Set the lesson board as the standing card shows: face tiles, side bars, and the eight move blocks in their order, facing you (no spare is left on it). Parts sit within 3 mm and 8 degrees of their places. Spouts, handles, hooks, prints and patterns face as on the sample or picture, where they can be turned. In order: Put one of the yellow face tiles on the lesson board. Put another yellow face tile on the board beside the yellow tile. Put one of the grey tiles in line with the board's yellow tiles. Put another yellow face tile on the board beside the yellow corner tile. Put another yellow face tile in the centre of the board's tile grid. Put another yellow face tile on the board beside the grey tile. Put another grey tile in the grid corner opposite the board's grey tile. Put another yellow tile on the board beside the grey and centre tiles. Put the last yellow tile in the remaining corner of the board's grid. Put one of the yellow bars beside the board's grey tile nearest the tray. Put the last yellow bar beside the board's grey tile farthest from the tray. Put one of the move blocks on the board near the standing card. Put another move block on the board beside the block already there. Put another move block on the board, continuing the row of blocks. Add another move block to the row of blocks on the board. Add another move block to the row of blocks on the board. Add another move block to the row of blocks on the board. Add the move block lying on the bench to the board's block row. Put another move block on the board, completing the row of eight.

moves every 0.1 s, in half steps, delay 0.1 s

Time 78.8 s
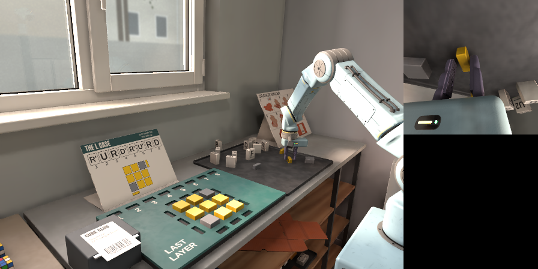C516 R594610541500600500400500500025e604508478

hold
R500500500500500500475
hold
hold
hold
hold
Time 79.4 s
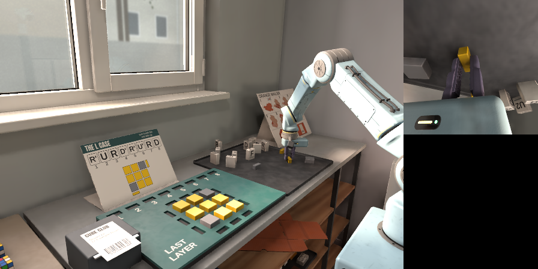C516 R594611541500600500400500500014e604508478

hold
hold
hold
R500486500
R496472496
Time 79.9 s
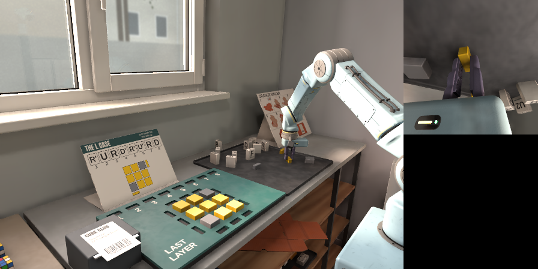C516 R594610541500600500400500500013e604507478

R479458479500494500500
R458452460500488500500
R434460434500480500500
R416478419500476500500
R407490411500474500500
